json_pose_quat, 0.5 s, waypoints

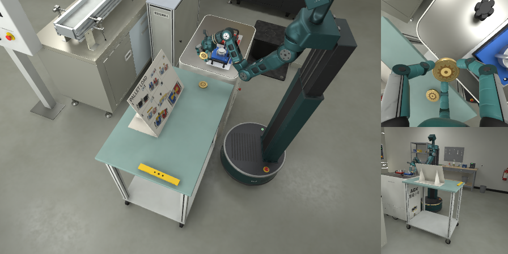R 512 -261 962, 26 -15 -95, -96 1 -26, 54, tips 0 -31 150, 32 18 151, -32 19 152. Base. Camera 555 1093 2128, 0 -55 -83, -100 -7 5
{"arm": {"position": [0.512, -0.261, 0.962], "rotation": [0.042, -0.689, 0.708, -0.146], "gripper": 0.054, "thumb": [0.000, -0.031, 0.150], "index": [0.032, 0.018, 0.151], "middle": [-0.032, 0.019, 0.152]}, "base": [0.000, 0.000, 0.000]}

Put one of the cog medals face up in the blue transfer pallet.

{"arm": {"position": [0.419, -0.348, 0.982], "rotation": [0.006, -0.622, 0.781, -0.054], "gripper": 0.039, "thumb": [0.000, -0.019, 0.146], "index": [0.008, 0.006, 0.142], "middle": [-0.009, 0.006, 0.142]}}
